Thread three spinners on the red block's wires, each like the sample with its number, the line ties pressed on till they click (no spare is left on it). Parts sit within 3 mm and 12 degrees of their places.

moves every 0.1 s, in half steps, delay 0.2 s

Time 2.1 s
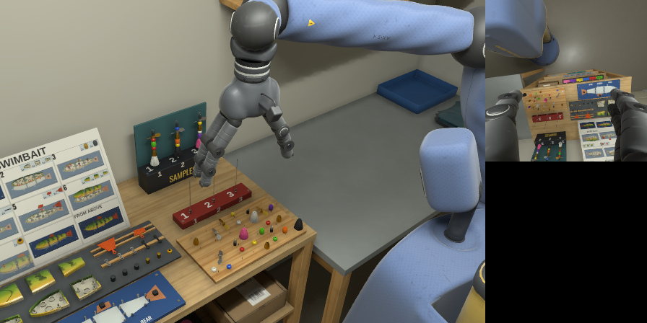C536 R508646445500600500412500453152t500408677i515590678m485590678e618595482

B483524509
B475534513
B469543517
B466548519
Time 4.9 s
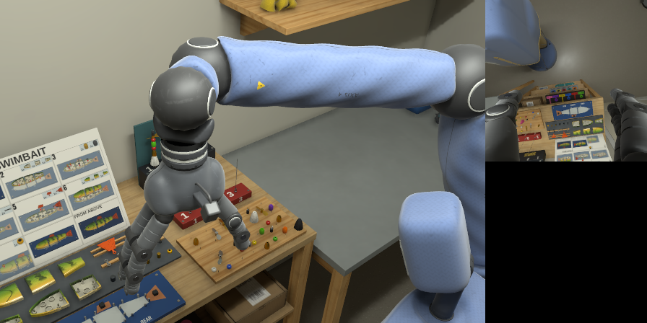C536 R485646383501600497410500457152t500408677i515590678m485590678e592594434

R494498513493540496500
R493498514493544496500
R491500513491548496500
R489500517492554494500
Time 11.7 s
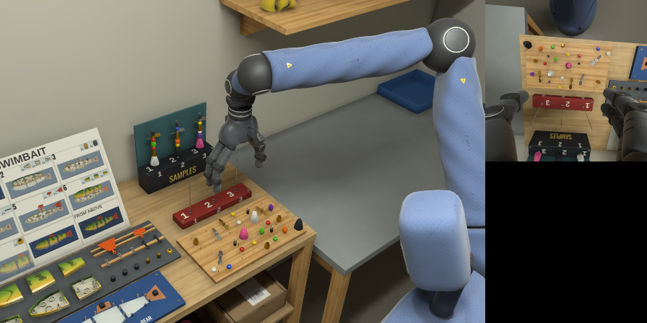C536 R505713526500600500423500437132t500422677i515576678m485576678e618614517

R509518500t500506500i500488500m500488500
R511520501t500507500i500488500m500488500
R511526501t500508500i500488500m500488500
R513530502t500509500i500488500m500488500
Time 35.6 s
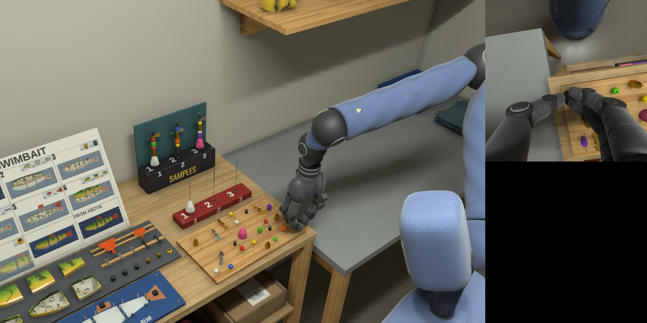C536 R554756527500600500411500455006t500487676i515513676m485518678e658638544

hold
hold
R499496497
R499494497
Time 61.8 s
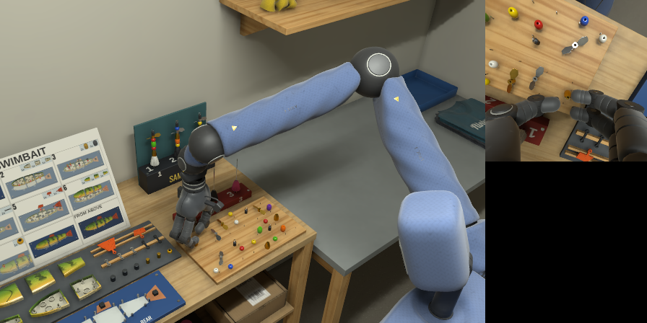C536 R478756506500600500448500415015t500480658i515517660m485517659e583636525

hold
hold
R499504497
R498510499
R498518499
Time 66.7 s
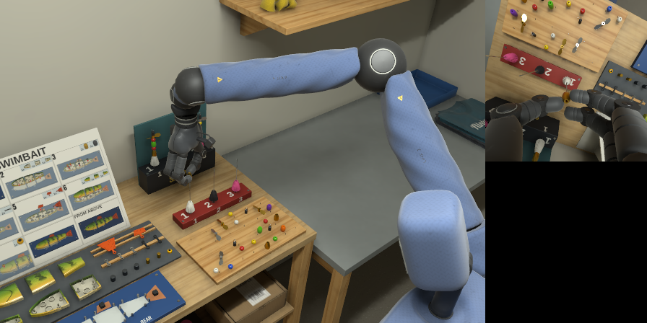C536 R471727536500600500448500414004t500485659i515515661m485508658e583626514

R499504497
hold
hold
R499508497
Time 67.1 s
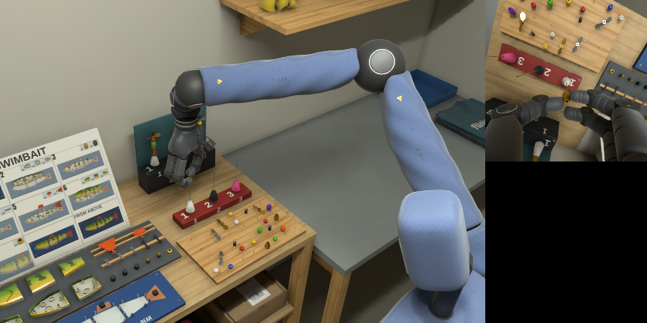C536 R471729536500600500448500415003t500485659i515515661m485507658e583627515

R499520497
R499538497
R501550498
R501560498i500492496e488530523
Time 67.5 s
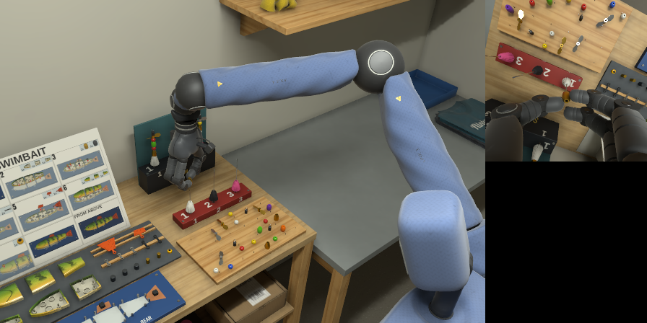C536 R471732536500600500448500414003t500485659i515514661m485507658e582628516

R499560497
R499548497
R501532498t500503498i500494497
R502514496t500501499i500498499
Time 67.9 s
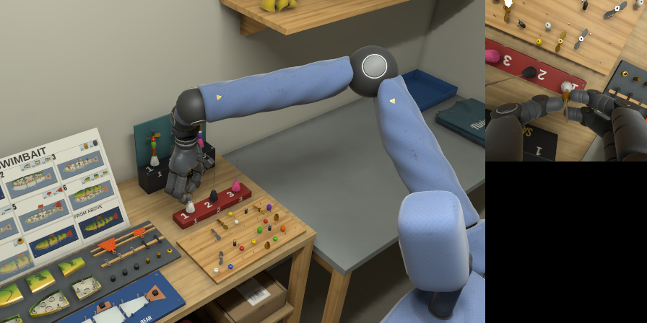C536 R471745536500600500448500414003t500485659i515514661m485507658e581633521

Rt500499500i500501500m500501500
Rt500498500i500502500m500502500
Rt500496500i500504500m500504500
Rt500495500i500505500m500505500
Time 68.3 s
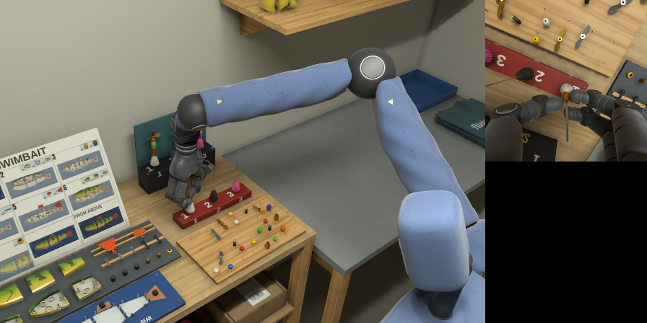C536 R471748536500600500448500414004t500485659i515515661m485507658e581636523

Rt500495500i500505500m500510501
Ri500503500
Rm500507502
Ri500500499
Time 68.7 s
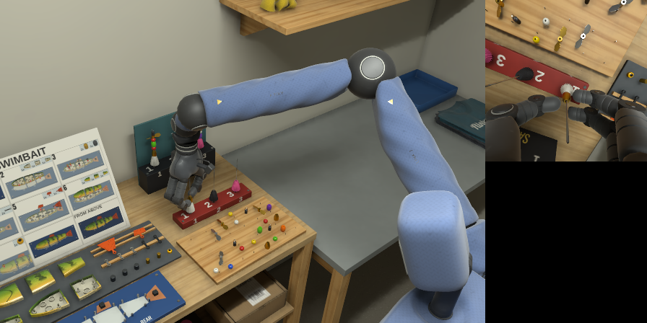C536 R471748536500600500448500414016t500479659i515520661m485515659e581636523

hold
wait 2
R499486497
R501470498
R503448495
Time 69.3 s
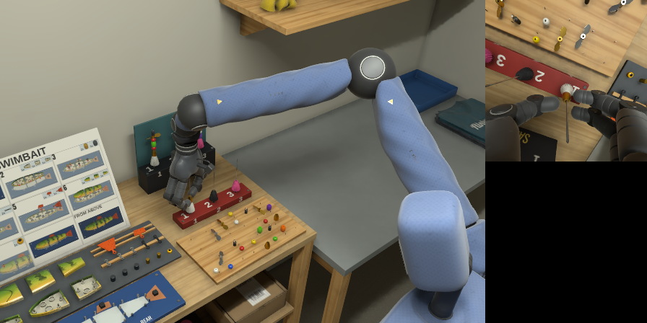C536 R471748536500600500448500414020t500478659i515520660m485519660e581636523

R510436489t500501500
R532442476t500503499i500499499m500498499e530464484
R557462462t500502500i500498500m500499500
R575488448501496498500t500502499i500499500m500499499
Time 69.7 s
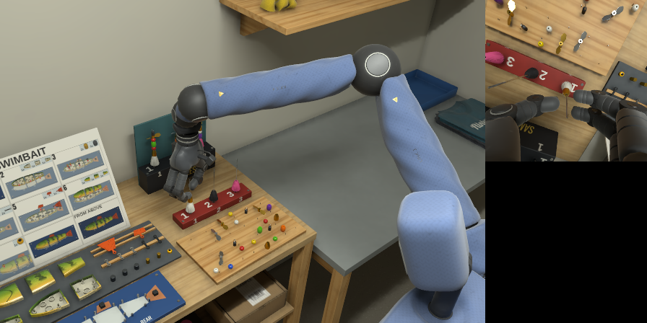C536 R472738535499600500448500414019t500478659i515520660m485520660e583631520

R581512440501490498500t500503498i500498499m500498499
R577534436498484499500t500500501i500499500m500500501e561498530
R573548434498480499500t500499501m500500501e552504530
R570554432498478499500i500500501e542510528
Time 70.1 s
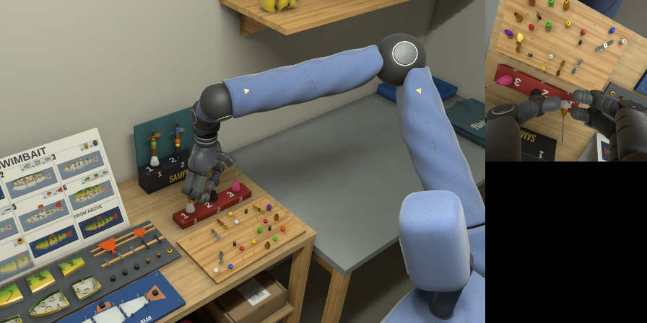C536 R487735526500600501451501413015t500481658i515519659m485518659e597625522

R568556431498476499500e536512527
R566556435498476499500e530514526
R562550439498476499500e522514522
R546538453498480499500e516512517
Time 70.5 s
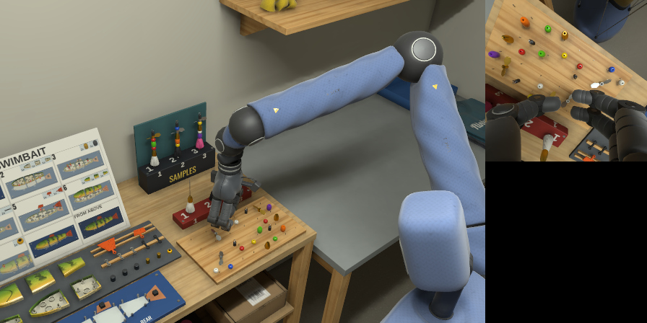C536 R502747512499600501466501406016t500480659i515519660m485518660e608626528

R529524468498486499500
R513510482
R503502495
hold
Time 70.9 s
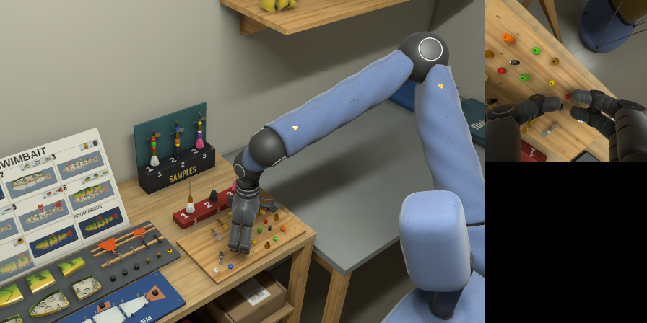C536 R512756502499600501480500402016t500480659i515519660m485518660e612627531

hold
R499498497500498500500
hold
R499502497
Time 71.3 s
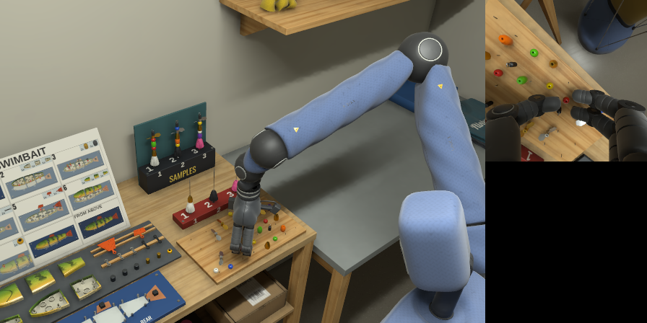C536 R513756502500600500480500402016t500480659i515519660m485518660e612628531

R502508496
R502516496
R499522497
R499522497
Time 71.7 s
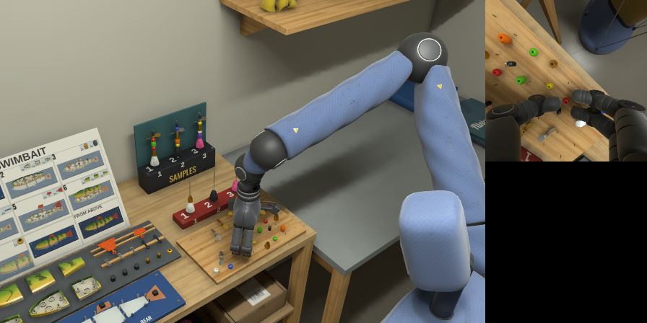C536 R513758501500600500481500402016t500480659i515519660m485518660e612628532

R499518497
R499510497
hold
Rt500505500i500495500m500495500
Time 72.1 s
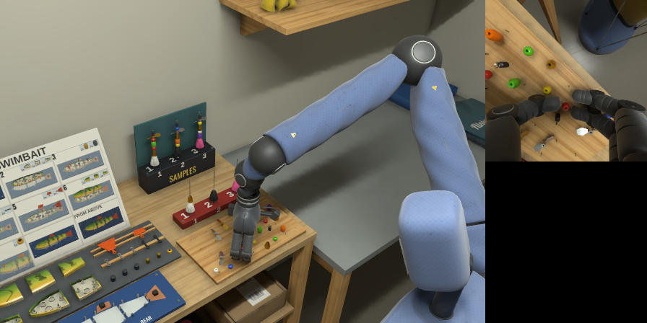C536 R513762501500600500481500402016t500480659i515519660m485518660e610631533

hold
hold
Rt500503501i500496501m500496501
Rt500498501i500496501m500500501
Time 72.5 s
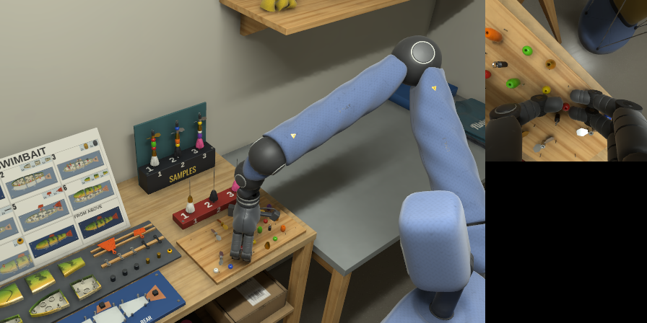C536 R513762501500600500481500402008t500484658i515515660m485514660e610631534

Ri500496500
Ri500495500m500501500
Rt500501500i500501500m500499500
Rt500503499i500501500m500498499
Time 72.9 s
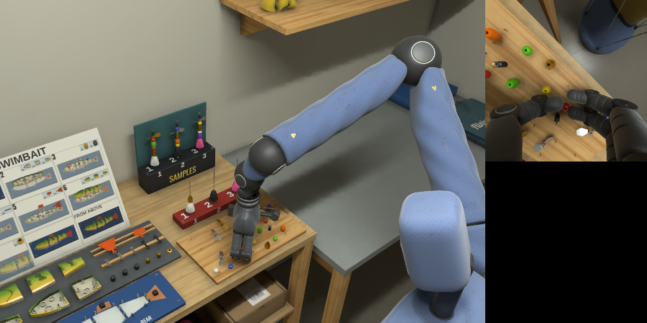C536 R513762501499600500481500402005t500484658i515510660m485513660e610631534

Rt500505498i500499499m500496499
hold
Ri500497499m500496499
Rm500496499
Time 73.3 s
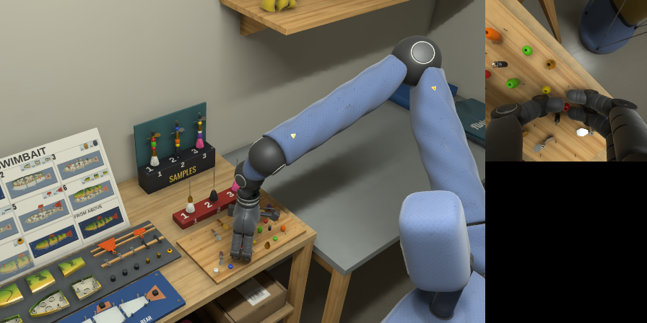C536 R513762501499600500481500402002t500486657i515509659m485513659e610631534

Rt500503499m500495499
hold
R501498498
R501494498
R501490498
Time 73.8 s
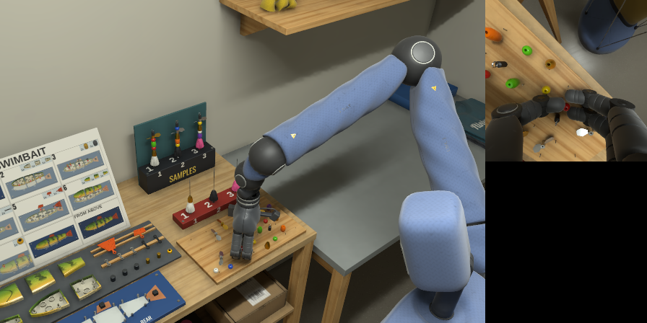C536 R513762501499600500481500402001t500487657i515507658m485512659e610631534

R499484497e502490492
R493470501
R484452510
R470440523
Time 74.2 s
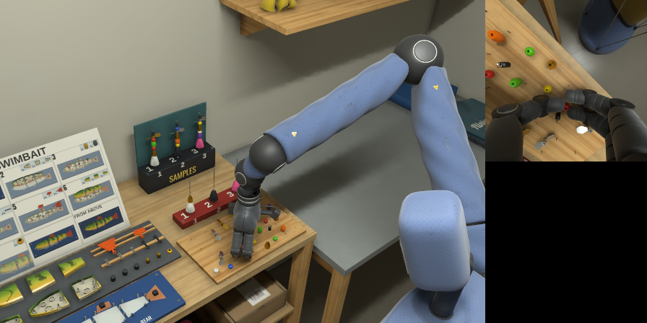C536 R513760502500600500481500402001t500486658i515507658m485512660e610630533

R452434538e488478474
R441434547e476478468
R437436549
R439436550
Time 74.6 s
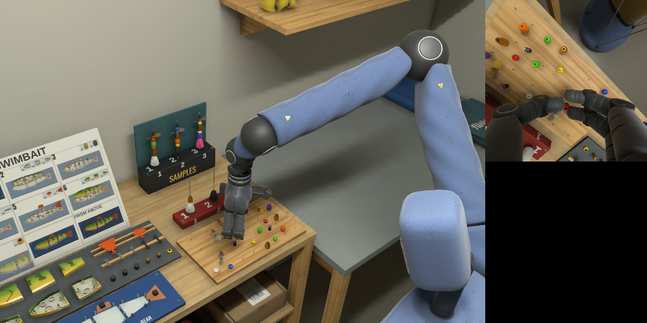C536 R505748508500600500481500402001t500486658i515507658m485512660e610626528

R439436550
R437438551e454486462
R437440551
R435448550
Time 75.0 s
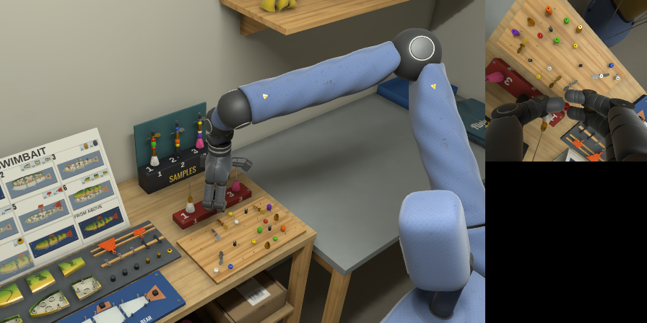C536 R492734520500600499481499402001t500486658i515507658m485512660e604622522

R437466551
R446484545
R462498530
R480504513t500504499i500499500m500494498
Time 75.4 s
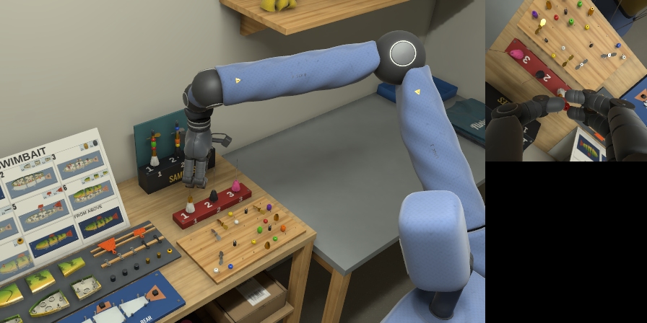C536 R478725531500600499481499402001t500486658i515507658m485512660e592621514

hold
hold
hold
hold
